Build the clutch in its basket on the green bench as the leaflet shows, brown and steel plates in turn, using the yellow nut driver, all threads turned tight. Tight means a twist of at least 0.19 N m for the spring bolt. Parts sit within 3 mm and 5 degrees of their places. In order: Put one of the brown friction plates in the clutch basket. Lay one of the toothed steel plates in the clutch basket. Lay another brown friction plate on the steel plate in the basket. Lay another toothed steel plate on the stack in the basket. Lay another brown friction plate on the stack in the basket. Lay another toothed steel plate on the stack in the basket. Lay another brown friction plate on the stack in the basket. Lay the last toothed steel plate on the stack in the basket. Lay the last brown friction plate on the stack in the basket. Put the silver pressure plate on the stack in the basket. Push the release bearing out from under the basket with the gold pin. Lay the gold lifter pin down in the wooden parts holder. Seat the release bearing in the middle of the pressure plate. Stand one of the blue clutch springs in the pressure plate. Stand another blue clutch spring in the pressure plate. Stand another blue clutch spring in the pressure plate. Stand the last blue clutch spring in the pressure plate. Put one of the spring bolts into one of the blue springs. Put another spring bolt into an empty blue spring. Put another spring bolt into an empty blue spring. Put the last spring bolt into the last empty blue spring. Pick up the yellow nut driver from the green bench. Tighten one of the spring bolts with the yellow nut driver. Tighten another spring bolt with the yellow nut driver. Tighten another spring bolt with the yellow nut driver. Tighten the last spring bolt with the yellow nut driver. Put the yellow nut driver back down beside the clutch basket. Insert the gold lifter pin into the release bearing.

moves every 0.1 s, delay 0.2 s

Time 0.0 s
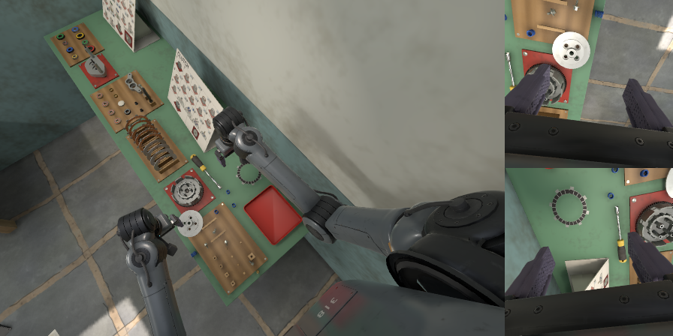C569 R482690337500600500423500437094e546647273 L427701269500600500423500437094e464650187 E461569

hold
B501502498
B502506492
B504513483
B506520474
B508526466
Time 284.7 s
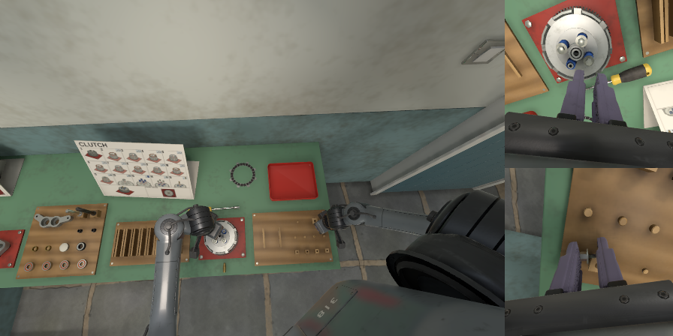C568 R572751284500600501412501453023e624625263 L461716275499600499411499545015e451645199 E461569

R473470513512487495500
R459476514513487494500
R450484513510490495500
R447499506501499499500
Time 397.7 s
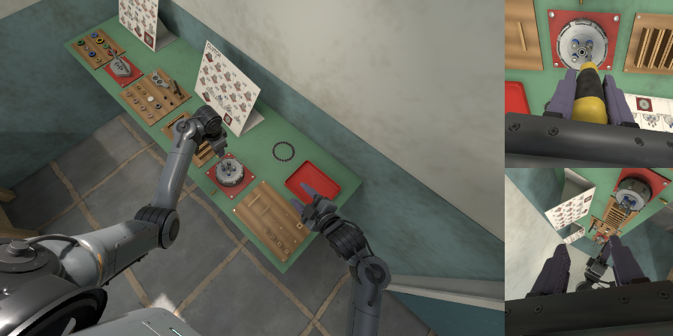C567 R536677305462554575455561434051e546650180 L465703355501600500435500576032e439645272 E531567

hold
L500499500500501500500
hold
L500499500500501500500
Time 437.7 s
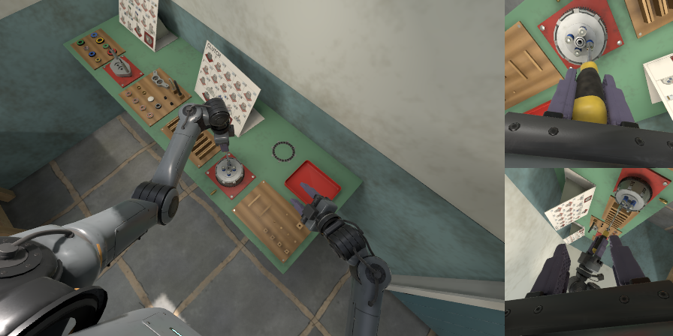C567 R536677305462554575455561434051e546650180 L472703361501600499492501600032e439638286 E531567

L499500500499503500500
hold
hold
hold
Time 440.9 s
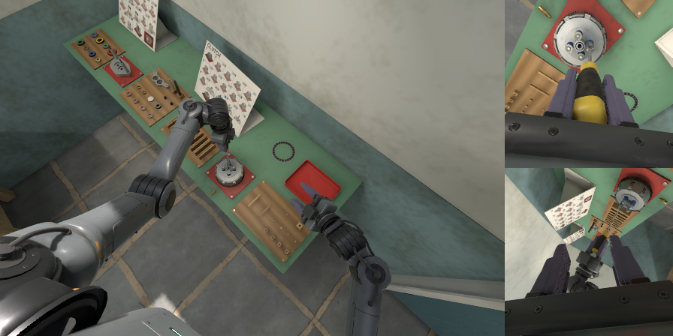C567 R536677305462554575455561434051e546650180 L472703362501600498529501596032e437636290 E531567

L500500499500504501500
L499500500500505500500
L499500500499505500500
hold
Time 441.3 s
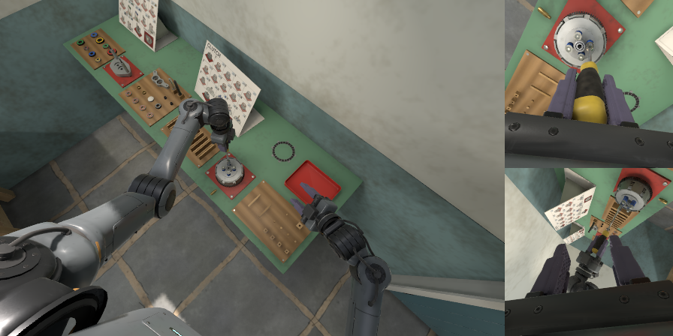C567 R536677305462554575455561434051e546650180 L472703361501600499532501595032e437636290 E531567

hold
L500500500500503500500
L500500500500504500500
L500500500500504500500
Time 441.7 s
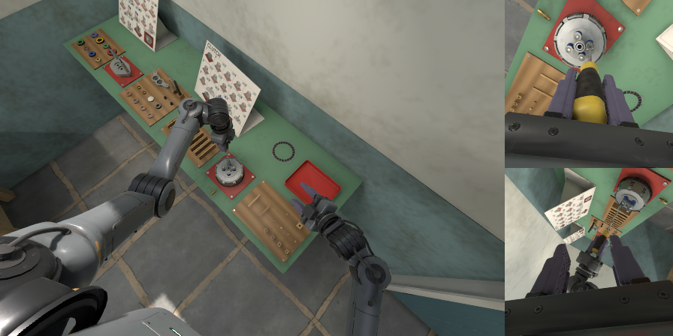C567 R536677305462554575455561434051e546650180 L472703361501600498535501594032e437636291 E531567

L500500500500504500500
hold
hold
L500500500499502500500
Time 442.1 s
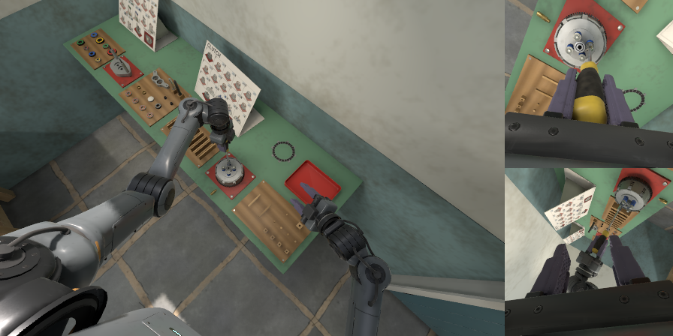C567 R536677305462554575455561434051e546650180 L472703361500600498538501592032e437635291 E531567

L500500500499504500500
L500500500500505500500
hold
L500500500499505500500
hold
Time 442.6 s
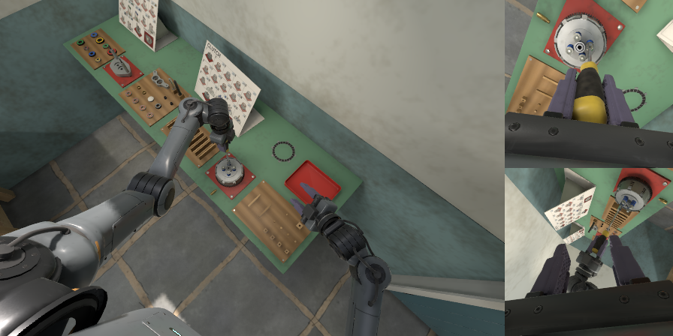C567 R536677305462554575455561434051e546650180 L472703361500600499539501592032e437635291 E531567

hold
L500498500499501500500
L500496500500499500500
L500493500499495500500
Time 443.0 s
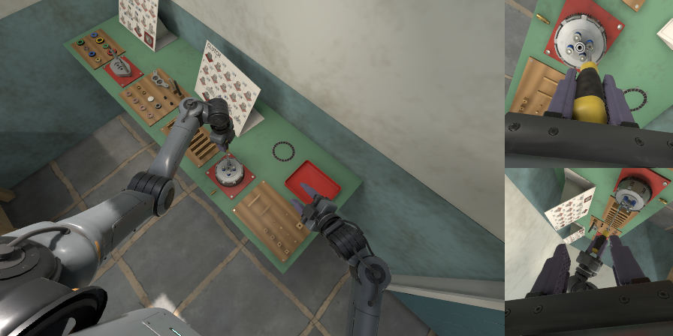C567 R536677305462554575455561434051e546650180 L472703361500600499541501591032e437635291 E531567

L500490501499490500500
L500491501499481501500
L500496499500470501500
L499498498500459500500
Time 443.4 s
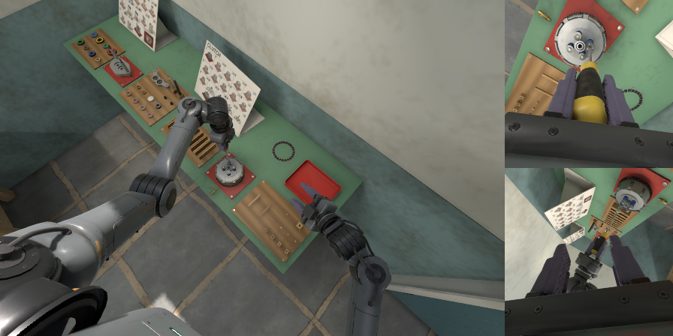C567 R536677305462554575455561434051e546650180 L472701362500600498530501595032e440636290 E531567

L499499499500450500500
L500499498500445500500
L500499497501444500500
L499500496501444500500
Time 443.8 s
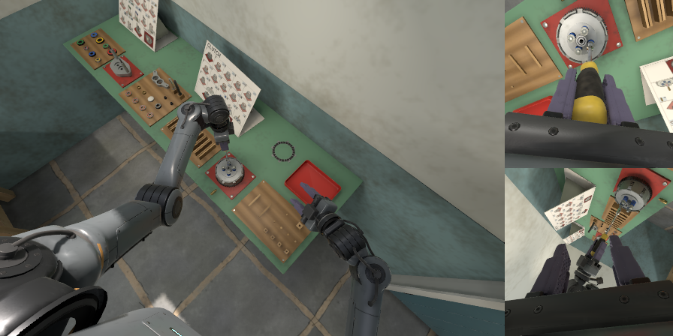C567 R536677305462554575455561434051e546650180 L472700361501600498464502593032e442640282 E531567

L499500495500444500500
L500499495500444500500
L500499494500445501500
L499500493500444501500
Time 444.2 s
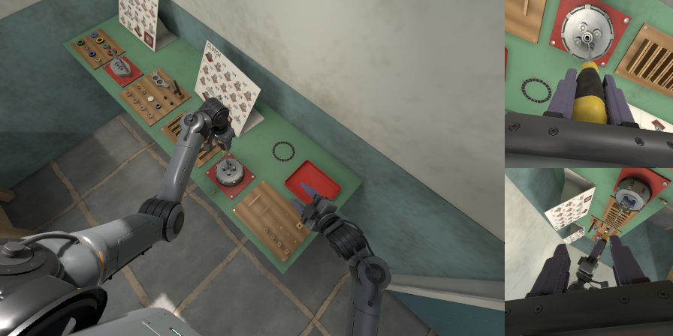C567 R536677305462554575455561434051e546650180 L471700359502600500406502534032e442644274 E531567

L499500493500444500500
L499499493500444500500
L500499493500444500500
L500500493500444500500
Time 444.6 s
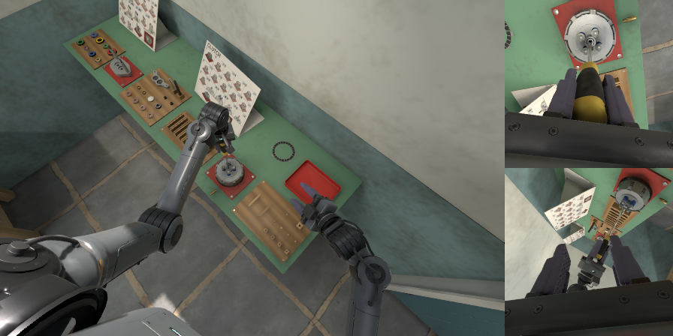C567 R536677305462554575455561434051e546650180 L471700356501600501413501451032e441646270 E531567

L500499493501444500500
L500499493501444501500
L500500493500444500500
L500500494500444500500
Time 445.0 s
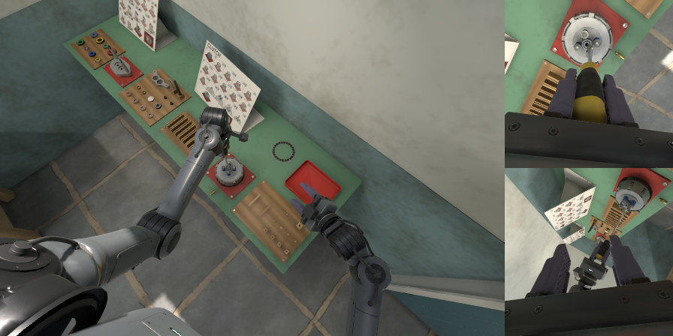C567 R536677305462554575455561434051e546650180 L471699353500600502480502402032e439647268 E531567

L500499494500444500500
L501499495500444500500
L501499496499444500500e500498506
L501499497499444500500e501497507
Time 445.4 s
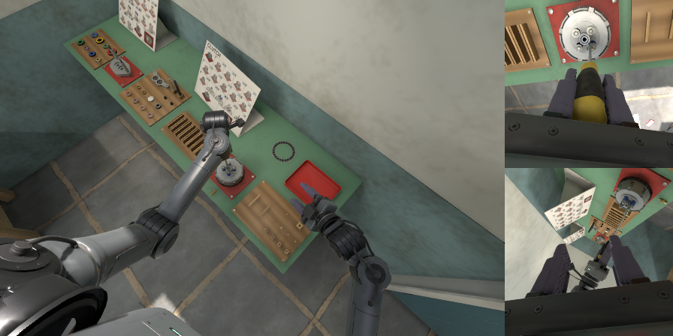C567 R536677305462554575455561434051e546650180 L471699350499600501561502421032e438646270 E531567

L500499497500446500500
L501500498500450500500
L501501500500458500500
L500502501500476500500
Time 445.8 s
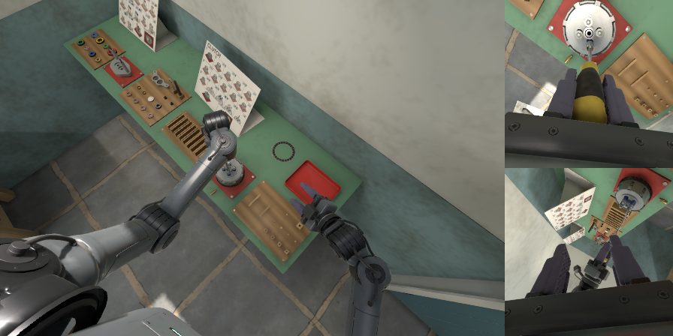C567 R536677305462554575455561434051e546650180 L471699348499600500600501493032e439645273 E531567

L500503500500492501500
hold
hold
hold
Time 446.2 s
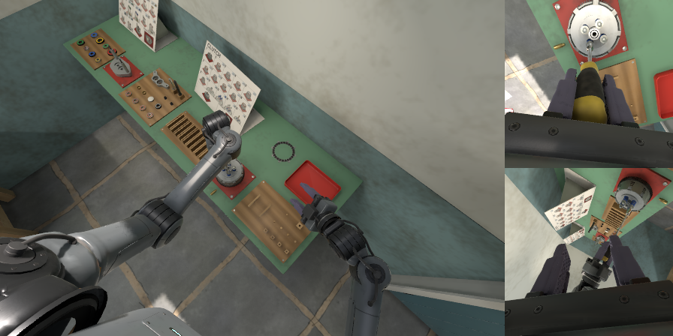C567 R536677305462554575455561434051e546650179 L472701348498600499597502524032e441644275 E531567

L500500500
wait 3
L501501500
L501502499
L501503499
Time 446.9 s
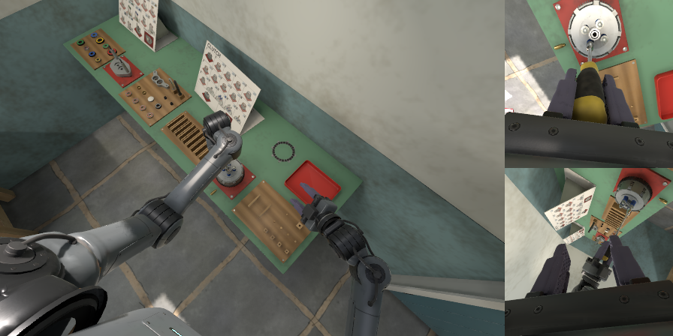C567 R536677305462554575455561434051e546650180 L472701348498600499597502524032e441644275 E531567

L500504500
L500505500
L500504499500500499500
hold
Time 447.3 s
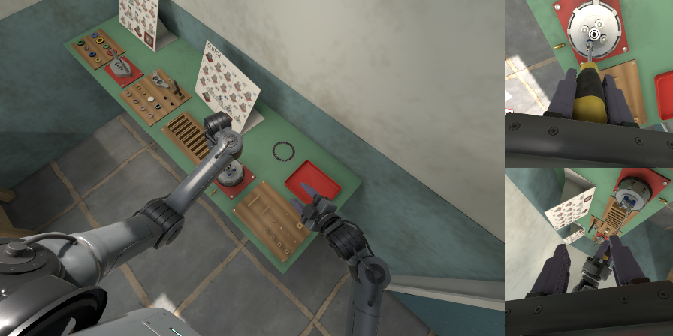C567 R536677305462554575455561434051e546651180 L472702348498600499597502524032e443644274 E531567

L500500500
hold
hold
L500499500500512500500
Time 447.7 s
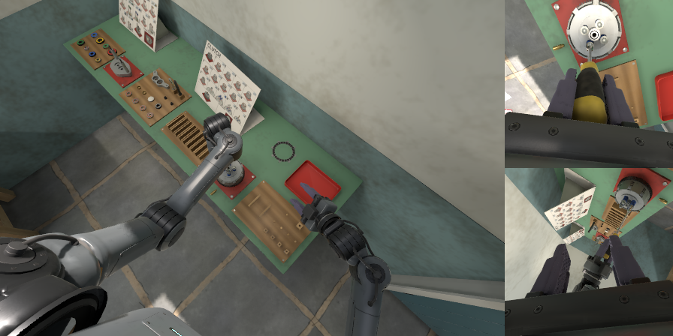C567 R536677305462554575455561434051e546650180 L472703348499600500597501524032e443644273 E531567

L500499500499526500500e497502499
L499499500499541500500
L499499500500552500500
L499500499500556500500
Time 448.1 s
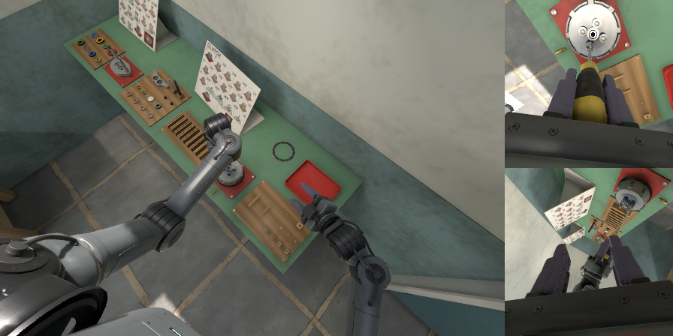C567 R536677305462554575455561434051e546651180 L472703348498600500600502497032e441645272 E531567

L499500500500557500500
L499500501500557500500
L499500501500557500500
L499500501500557500500
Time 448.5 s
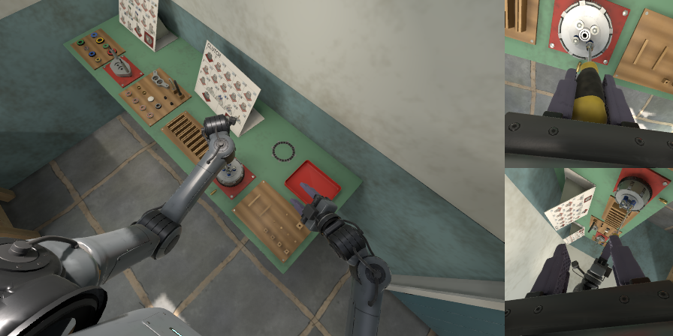C567 R536677305462554575455561434051e546650180 L471703349499600501563501423032e439647267 E531567

L500500501500557500500
L500500501501556500500
L500500501501557500500
L501500502500557500500
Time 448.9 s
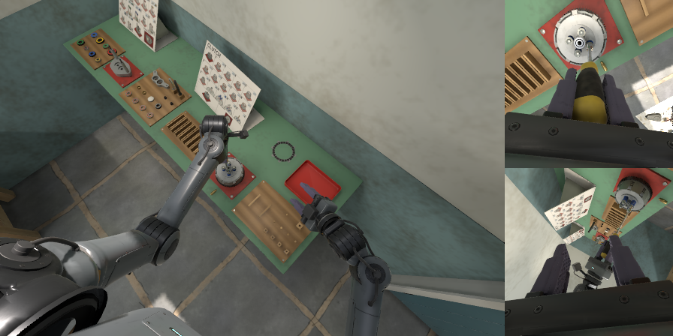C567 R536677305462554575455561434051e546650180 L471703349500600501481502402032e439648264 E531567

L501500502500557500500
L501500501501556500500
L501500500501556500500
L502500501501557500500
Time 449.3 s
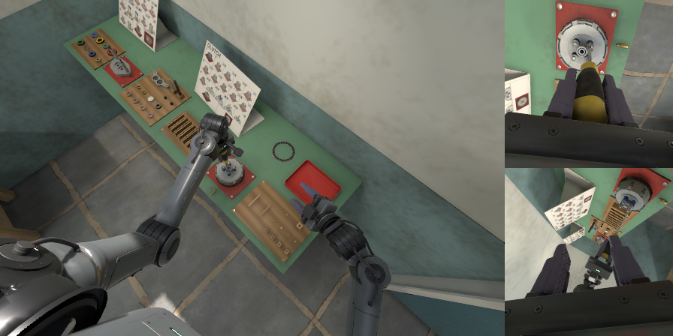C567 R536677305462554575455561434051e546650180 L471703349502600500413502451032e440648264 E531567

L502500501500557500500
L502500500500557499500
L501500500501557499500
L502500499501557499500
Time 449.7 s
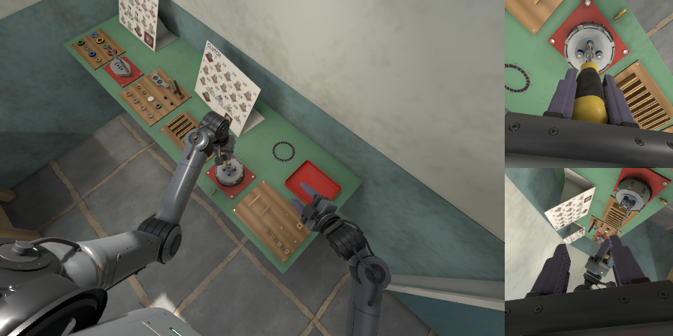C567 R536677305462554575455561434051e546650180 L472703350501600499406502535032e441647266 E531567

L502500499500557499500
L502500499500557500500e504495515
L501500499500556499500
L500500499500556499500
